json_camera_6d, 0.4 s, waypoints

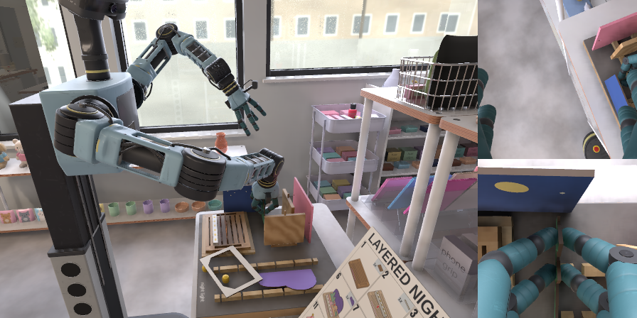R 83 161 1040, -2 68 73, 99 -6 8, 0, tips 19 -6 131, 19 9 131, -19 8 131, -19 -7 131. L 61 -132 1093, 59 76 27, -26 50 -83, 112, tips 19 66 131, 19 -66 131, -19 -66 131, -19 66 131. Base. Camera 637, -2 -92 -39
{"right": {"position": [0.083, 0.161, 1.040], "rotation": [-0.099, -0.726, 0.680, 0.995, -0.059, 0.082], "gripper": 0.000, "thumb": [0.019, -0.006, 0.131], "index": [0.019, 0.009, 0.131], "middle": [-0.019, 0.008, 0.131], "ring": [-0.019, -0.007, 0.131]}, "left": {"position": [0.061, -0.132, 1.093], "rotation": [0.763, -0.422, -0.489, -0.256, 0.498, -0.829], "gripper": 0.112, "thumb": [0.019, 0.066, 0.131], "index": [0.019, -0.066, 0.131], "middle": [-0.019, -0.066, 0.131], "ring": [-0.019, 0.066, 0.131]}, "base": [0.000, 0.000, 0.000]}

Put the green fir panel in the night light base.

{"right": {"position": [0.083, 0.156, 1.037], "rotation": [-0.099, -0.726, 0.680, 0.995, -0.059, 0.082], "gripper": 0.000, "thumb": [0.019, 0.015, 0.119], "index": [0.019, -0.020, 0.112], "middle": [-0.019, -0.022, 0.112], "ring": [-0.019, 0.021, 0.112]}, "left": {"position": [0.061, -0.132, 1.094], "rotation": [0.763, -0.422, -0.489, -0.256, 0.498, -0.829], "gripper": 0.112, "thumb": [0.019, 0.066, 0.131], "index": [0.019, -0.066, 0.131], "middle": [-0.019, -0.066, 0.131], "ring": [-0.019, 0.066, 0.131]}, "base": [0.000, 0.000, 0.000]}
